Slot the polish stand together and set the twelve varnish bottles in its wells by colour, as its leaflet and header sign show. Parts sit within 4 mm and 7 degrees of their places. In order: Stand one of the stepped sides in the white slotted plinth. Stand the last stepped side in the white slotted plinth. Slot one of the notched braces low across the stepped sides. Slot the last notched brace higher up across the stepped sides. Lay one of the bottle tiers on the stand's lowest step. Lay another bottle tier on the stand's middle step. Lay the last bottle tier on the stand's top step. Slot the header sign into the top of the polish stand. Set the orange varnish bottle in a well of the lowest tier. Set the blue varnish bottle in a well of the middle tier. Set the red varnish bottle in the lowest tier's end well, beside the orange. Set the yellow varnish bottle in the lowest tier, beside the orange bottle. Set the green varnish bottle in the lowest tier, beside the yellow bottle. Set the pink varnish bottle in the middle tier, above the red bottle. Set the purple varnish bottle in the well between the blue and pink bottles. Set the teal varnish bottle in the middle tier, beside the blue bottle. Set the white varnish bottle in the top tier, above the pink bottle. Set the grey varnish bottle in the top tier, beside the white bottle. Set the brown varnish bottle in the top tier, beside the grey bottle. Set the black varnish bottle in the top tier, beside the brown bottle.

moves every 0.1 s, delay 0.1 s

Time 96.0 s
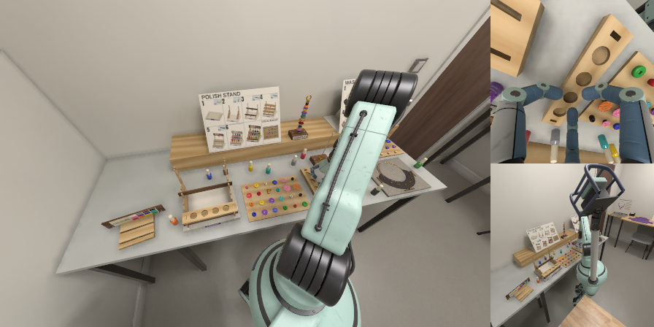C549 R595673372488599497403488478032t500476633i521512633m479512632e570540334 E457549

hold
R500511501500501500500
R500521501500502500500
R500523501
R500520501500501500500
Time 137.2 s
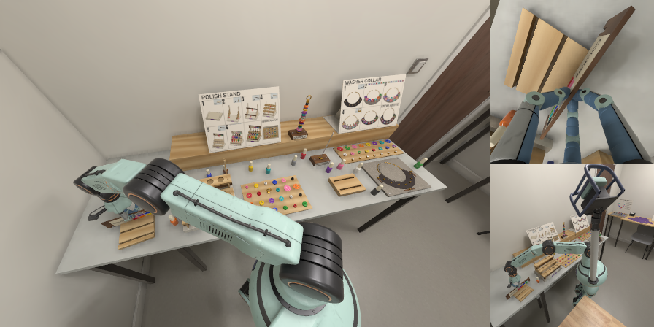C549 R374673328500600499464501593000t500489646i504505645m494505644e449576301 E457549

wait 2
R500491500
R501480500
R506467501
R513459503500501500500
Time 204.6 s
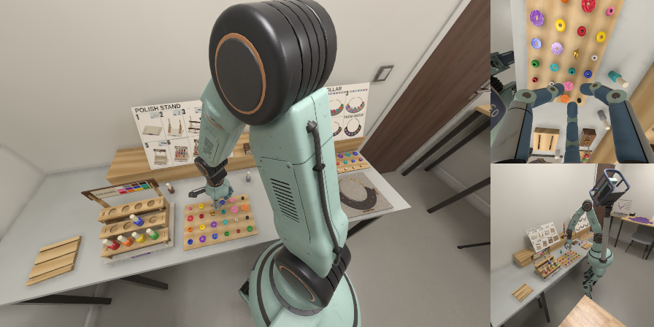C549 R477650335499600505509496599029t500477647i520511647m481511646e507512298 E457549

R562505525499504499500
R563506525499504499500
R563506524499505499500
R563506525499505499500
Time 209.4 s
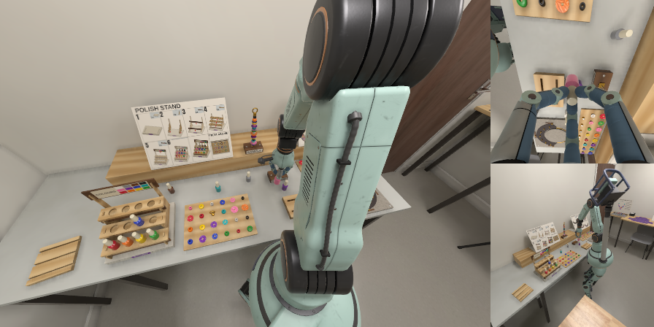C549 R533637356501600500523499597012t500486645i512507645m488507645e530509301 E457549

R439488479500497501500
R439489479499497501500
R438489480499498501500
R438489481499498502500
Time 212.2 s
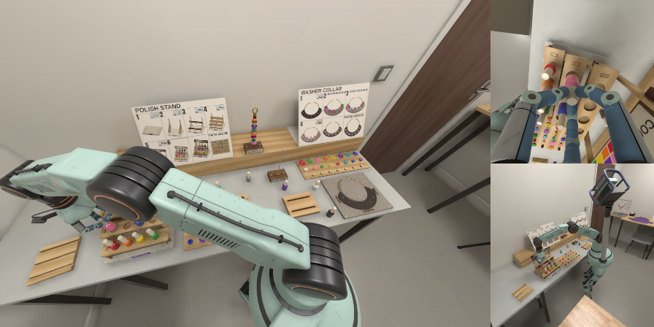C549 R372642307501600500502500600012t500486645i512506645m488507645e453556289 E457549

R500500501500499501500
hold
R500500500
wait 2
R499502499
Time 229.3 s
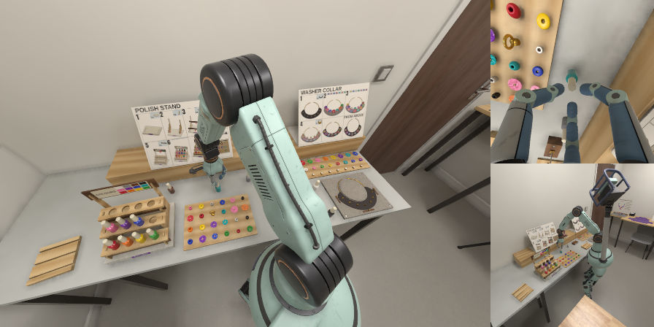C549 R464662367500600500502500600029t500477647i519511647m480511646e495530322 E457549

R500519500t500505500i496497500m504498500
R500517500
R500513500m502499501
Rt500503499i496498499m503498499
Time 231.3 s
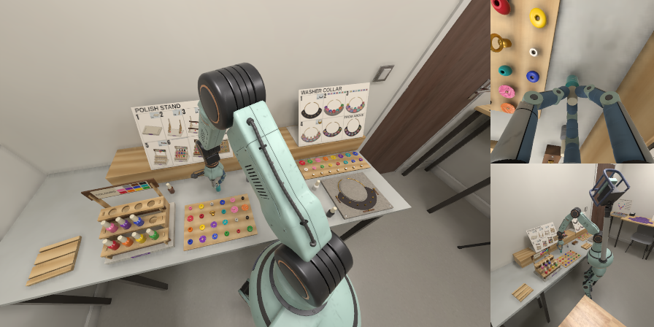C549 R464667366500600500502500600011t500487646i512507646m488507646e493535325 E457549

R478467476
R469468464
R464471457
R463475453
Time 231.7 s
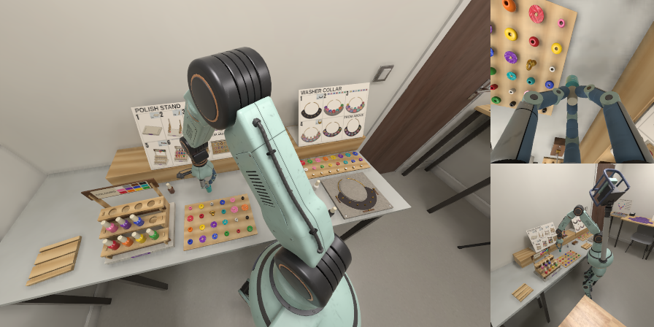C549 R453654355500600501502499600011t500487646i512507646m488507646e493526314 E457549

R464477451
R464479451
R462480452
R457482455499499501500
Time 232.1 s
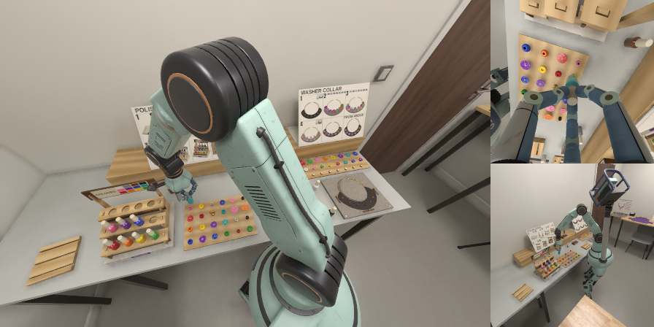C549 R437644334501600501502499600011t500487646i512507646m488507646e491521301 E457549

R453485460
R450490469
R450495478
R459500488
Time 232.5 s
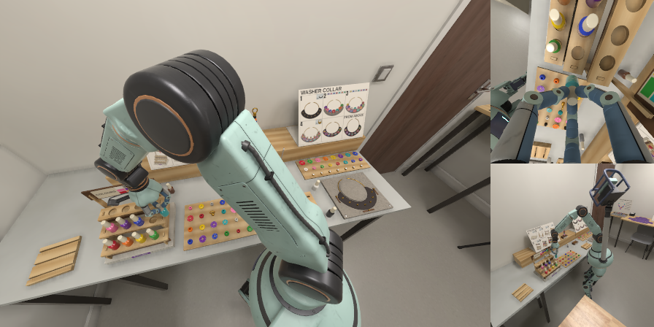C549 R417638318500600501502499600011t500487646i512507646m488507646e484522293 E457549

R470503495
R484507498
R495510500
R499507500
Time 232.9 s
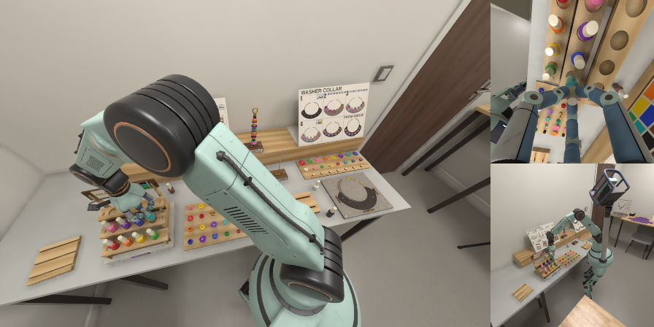C549 R406640316500600500502500600011t500487646i512507646m488507646e476528293 E457549

hold
hold
Ri488494493m510493494
hold
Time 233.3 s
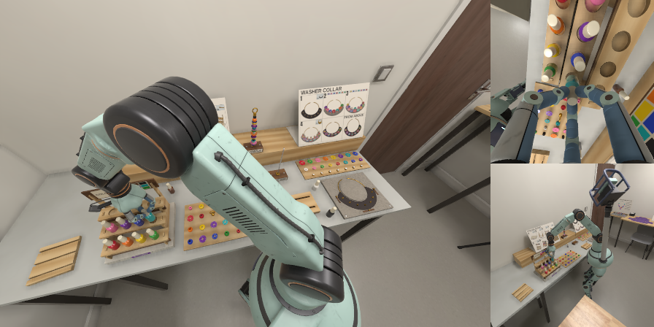C549 R406641316500600500502500600011t500487646i512507646m488507646e475529293 E457549

hold
R500504500
R500507500
R500509500
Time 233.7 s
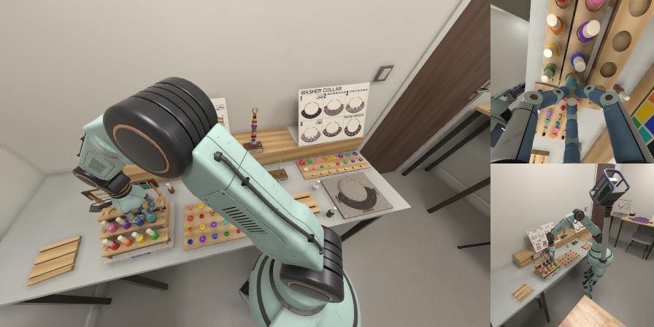C549 R406643316500600500502500600011t500486646i511507646m487506646e474529293 E457549

R500508500
R500507500
R500506500
hold
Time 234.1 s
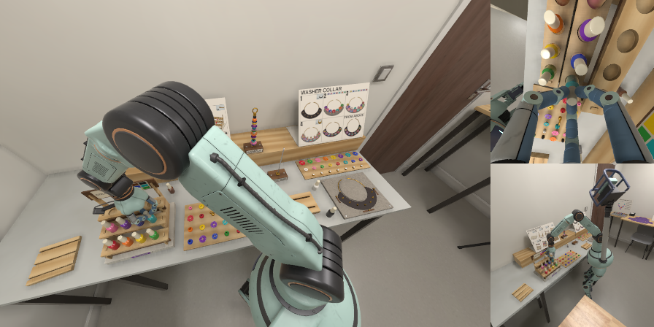C549 R406646316500600500502500600011t500486646i511507646m487506646e473531294 E457549

R500501500
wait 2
Rt500504498i495497497m505497497
Rt500499500i499500500m501500500
Rt500498500i502501500m498501500
Rt500496500i503502500m497502500
Ri503502500m497502500
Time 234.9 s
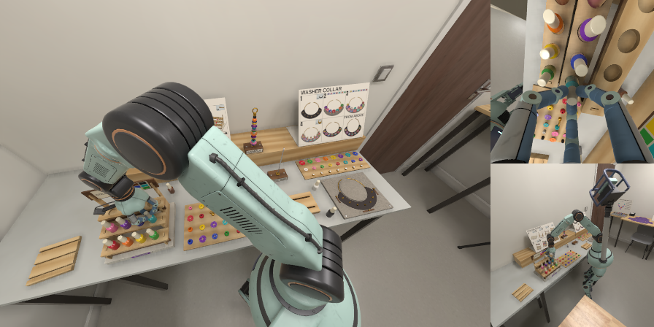C549 R406646316500600500502500600015t500484646i513508646m486507646e473531294 E457549

hold
Rt500498500i502501500
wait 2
Rt500499500i501501500m500501500
hold
Rm499501500
hold
R500495500t500497500i503501500m497502500
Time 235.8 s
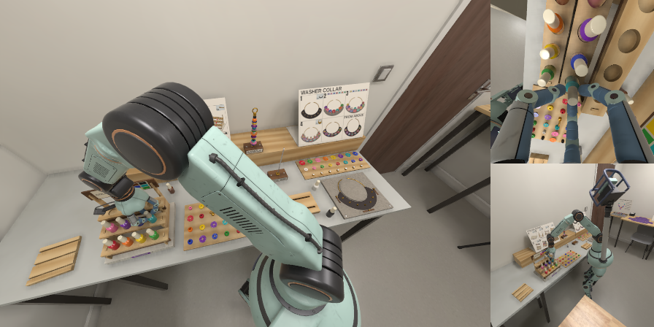C549 R406646316500600500502500600024t500480646i517510646m483510646e473531294 E457549

R500487500
R502483500
R506486502
R515491506
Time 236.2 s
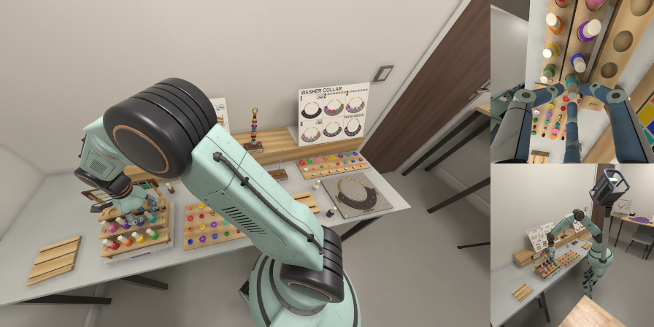C549 R406642316500600500502500600029t500477646i519511646m480511646e475529293 E457549

R526493510
R539495514
R551495518
R559497519
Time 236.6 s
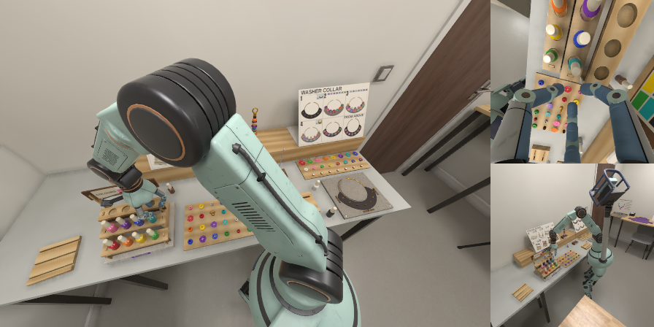C549 R417639320499600500502500600030t500477646i520511646m480512646e483523294 E457549

R561499519
R561501519
R560502519
R561503518
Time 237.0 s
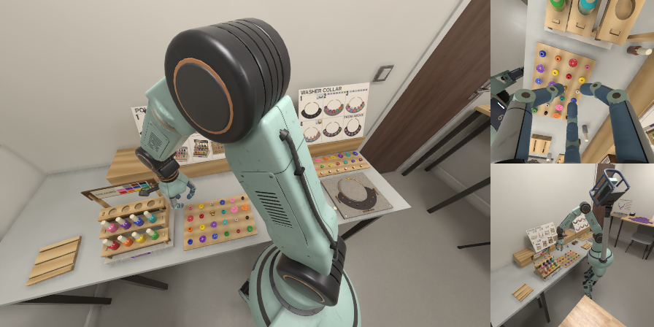C549 R443638328499600500502500600030t500477646i520511646m480512646e498515295 E457549

R562504518
R561506517
R561507517
R562507517500500498500
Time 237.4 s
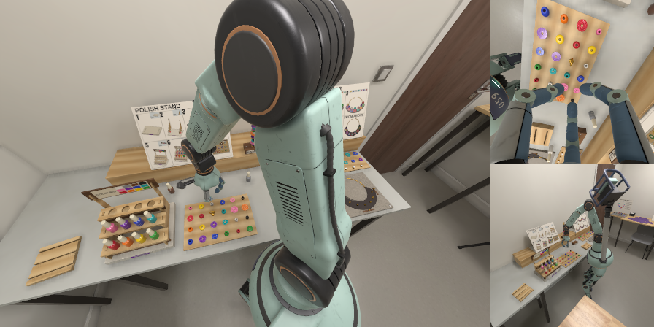C549 R469640336499600500502500600030t500477646i520511646m480512646e510510295 E457549

R561507517
R562509517
R562510516501499499500
R562510516502498500500
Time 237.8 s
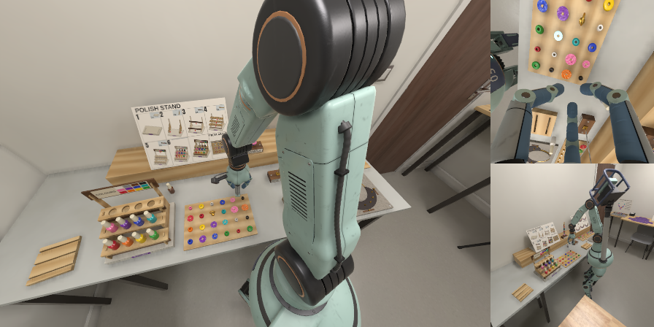C549 R496643343499600499502501600030t500477646i520511646m480512646e518509297 E457549

R562510515503497501500
R563510516504495501500
R562510516504495501500
R562511516505495502500
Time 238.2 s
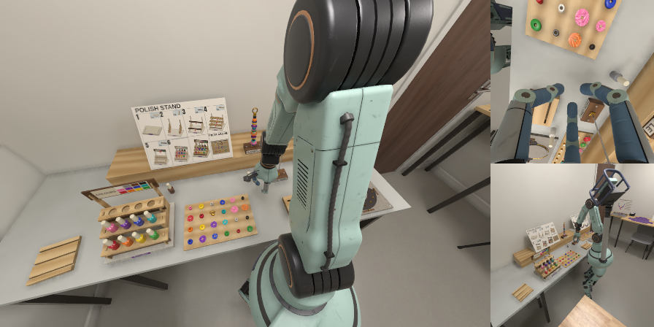C549 R522647349496600503497497600030t500477646i520511646m480512646e526510302 E457549

R563512515505494502500
R564512516505494502500
R562511516505494502500
R562511516505494502500
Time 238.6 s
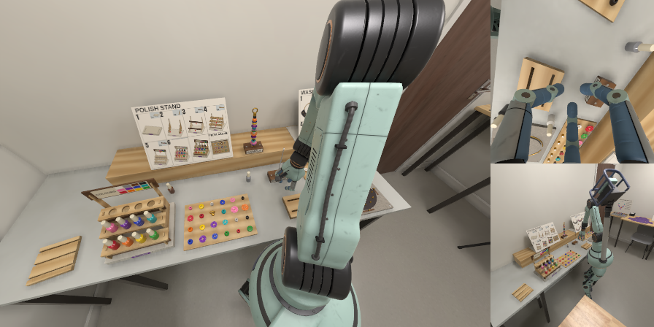C549 R549652356490599509489490599030t500477646i520511646m480512646e539513311 E457549

R562511517505494501500
R561510517504495501500
R559508517504496501500
R550506516503497501500
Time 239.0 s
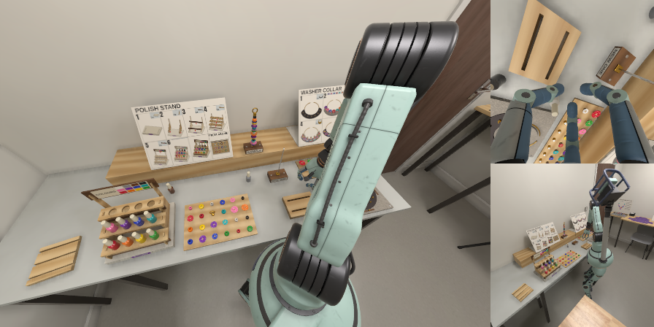C549 R575656363485598514481483597030t500477646i520511646m480512646e556520318 E457549

R538505513502498500500
R523505508
R511507505501500500500
R503507502501500500500
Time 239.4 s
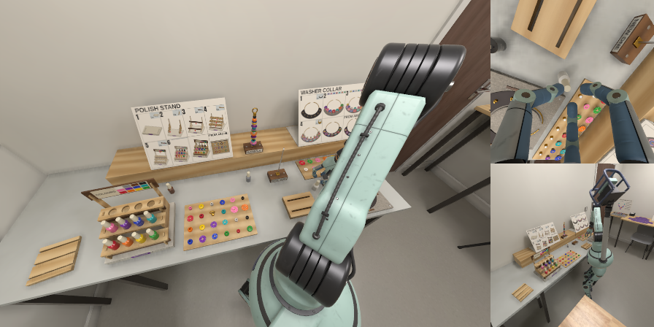C549 R592658368483597517478480596030t500477646i520511646m480512646e566526321 E457549

R501504500
hold
R500500500
hold
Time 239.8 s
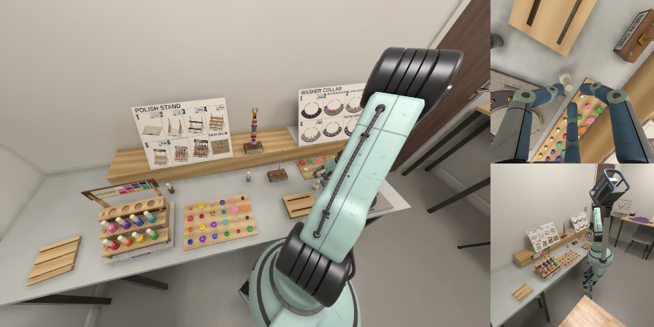C549 R593660368483597518478479595030t500477646i520511646m480512646e568527322 E457549

hold
hold
R500506500t500502499i498499499m502498499
R500512501t500505498i493496497m507496497
R500517501t500501500i499500500m501500500
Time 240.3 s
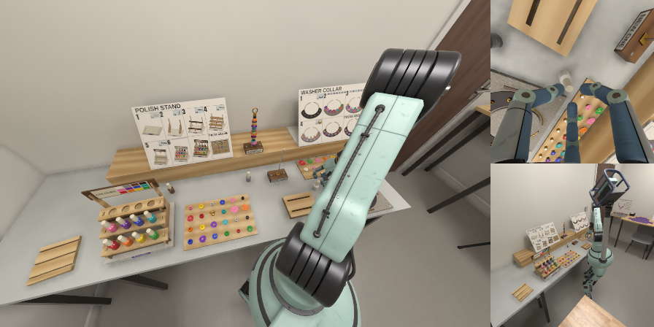C549 R593662368483597517478479595027t500478646i519511646m481511646e568528323 E457549

R500518501t500502499i497498499m503498499
R500516500t500502501i499500502m501499502
R501512500t500502501
R500506500t500502501
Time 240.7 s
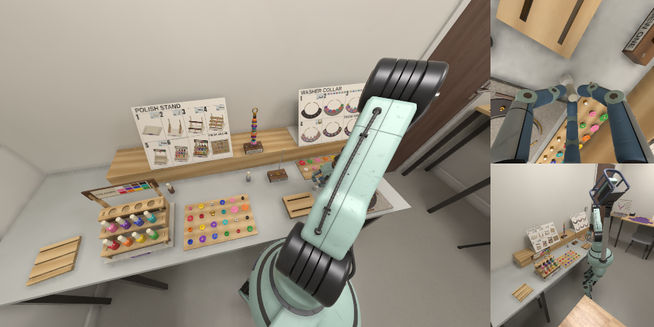C549 R593669368483597517478479595021t500481646i516509646m484509646e571532326 E457549

Rt500502500i497498499m503498499
Rt500499500i500499500m501500500
R500500500t500504500i496497500m504498500
hold
hold
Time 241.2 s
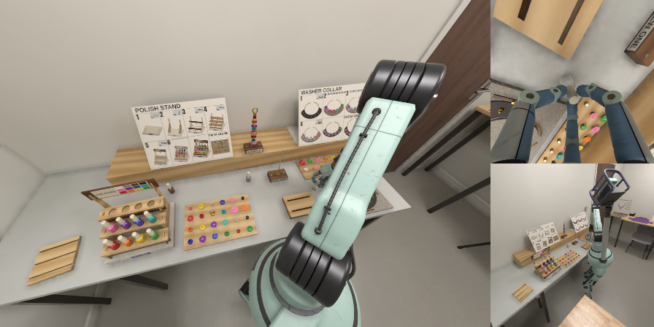C549 R593670369483597518478479595017t500483646i514508646m486508647e572533327 E457549

Rt500501499i497499498m503498498
Rt500505497i492496495m508495495
Rt500508496i488493493m512493493
Rt500509495
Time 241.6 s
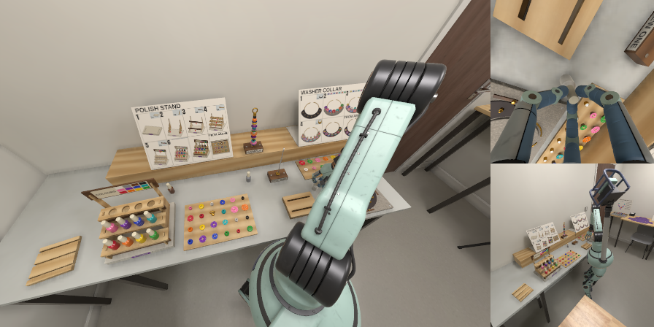C549 R593670369483597518478479595013t500485646i512507646m488507646e571533327 E457549

Rt500509496
hold
hold
R499491500t500508496
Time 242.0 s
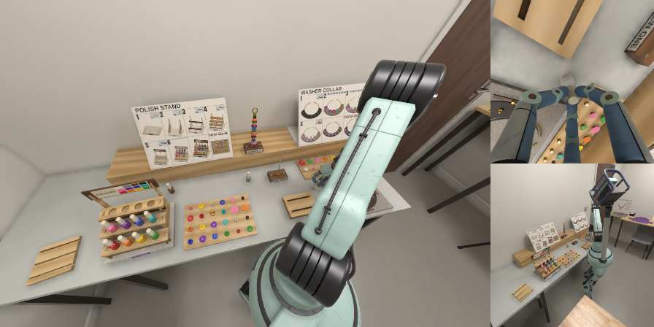C549 R593670369483597518478479595012t500485646i512506646m488507646e571533327 E457549

R495480499
R483470496
R469466493
R456467490
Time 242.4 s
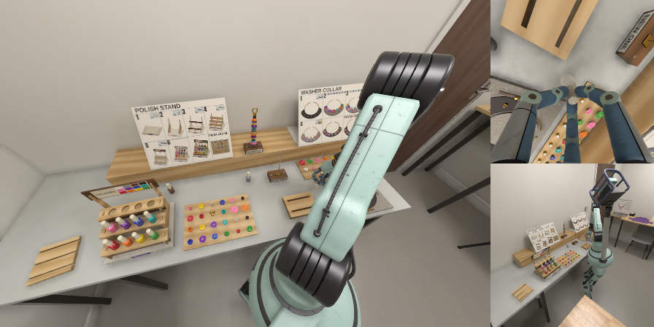C549 R590662368483597518478479595012t500485646i512506646m488507646e567528323 E457549

R448472488
R443476487
R440479487
R440481487
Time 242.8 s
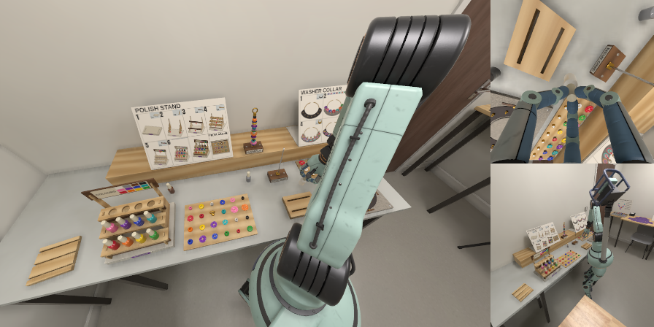C549 R569650363484597518478479595011t500485646i511507646m489507646e550516313 E457549

R440483486
R439485486
R439486486
R438487486
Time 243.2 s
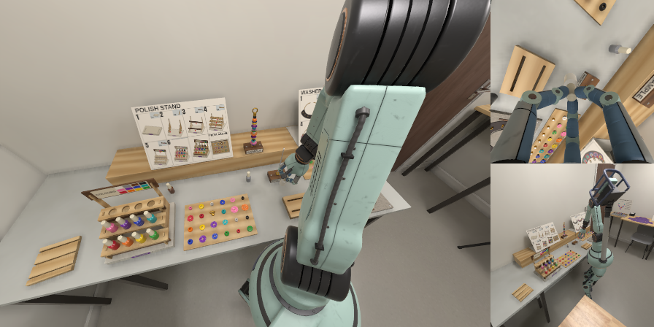C549 R543642357485597518478479595011t500485646i511506646m489507646e535509300 E457549

R439488487
R439489487i491493495m509492494
R438489486
R438490487499499502500
